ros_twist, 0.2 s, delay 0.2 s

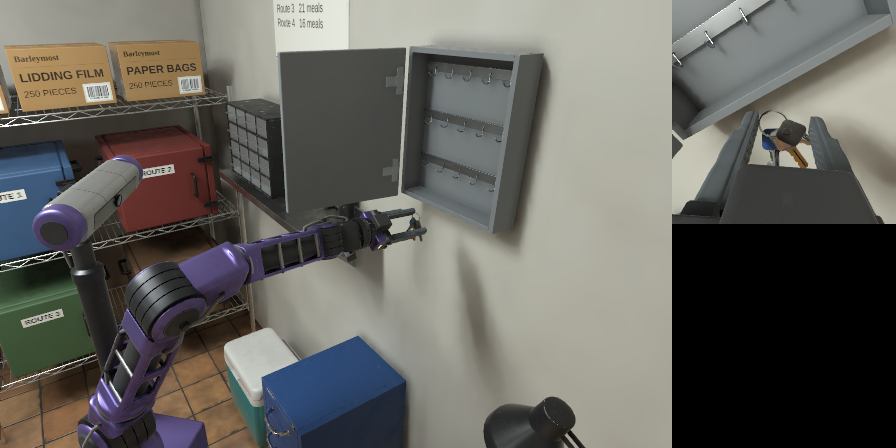R 528 463 1291, 71 70 -8, 55 -62 -57, 44. Camera 555 -507 1731, -20 88 -42, 98 21 -1

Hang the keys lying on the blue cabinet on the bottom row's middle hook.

twist: {linear: {x: 0.003, y: 0.003, z: 0.020}, angular: {x: 0.04, y: -0.02, z: 0.00}}
gripper: {position: 0.034}
